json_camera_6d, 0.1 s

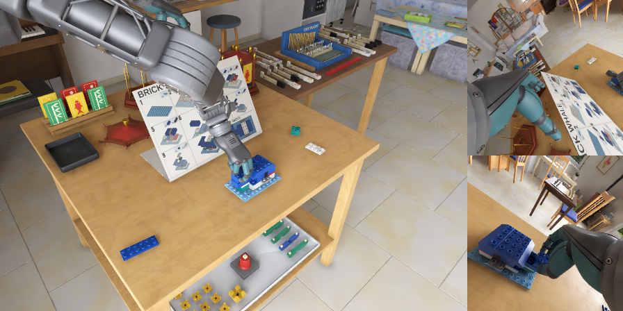R 15 53 1011, 1 78 63, 66 47 -58, 25, tips 15 27 124, 24 67 125, 6 67 125, -10 43 56. L -183 -337 1011, 0 78 62, -76 40 -51, 96, tips 15 12 123, 21 -106 124, 4 -106 125, -13 -107 122. Base. Camera 747, 0 -78 -62
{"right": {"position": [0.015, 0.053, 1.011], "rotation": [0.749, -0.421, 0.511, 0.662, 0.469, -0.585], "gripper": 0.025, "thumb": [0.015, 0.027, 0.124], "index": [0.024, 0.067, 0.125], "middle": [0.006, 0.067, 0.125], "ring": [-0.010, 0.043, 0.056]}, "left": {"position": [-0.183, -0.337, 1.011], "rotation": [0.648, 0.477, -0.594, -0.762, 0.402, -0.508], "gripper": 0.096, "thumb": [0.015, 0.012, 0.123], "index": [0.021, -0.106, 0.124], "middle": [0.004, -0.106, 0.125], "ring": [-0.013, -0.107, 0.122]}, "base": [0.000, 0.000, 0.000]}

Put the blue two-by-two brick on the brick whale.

{"right": {"position": [0.011, 0.062, 1.016], "rotation": [0.749, -0.417, 0.515, 0.663, 0.464, -0.588], "gripper": 0.011, "thumb": [0.020, 0.063, 0.108], "index": [0.022, 0.048, 0.118], "middle": [0.005, 0.048, 0.117], "ring": [-0.010, 0.042, 0.057]}, "left": {"position": [-0.183, -0.337, 1.011], "rotation": [0.648, 0.477, -0.594, -0.762, 0.402, -0.508], "gripper": 0.096, "thumb": [0.015, 0.012, 0.123], "index": [0.021, -0.106, 0.124], "middle": [0.004, -0.106, 0.125], "ring": [-0.013, -0.107, 0.122]}, "base": [0.000, 0.000, 0.000]}
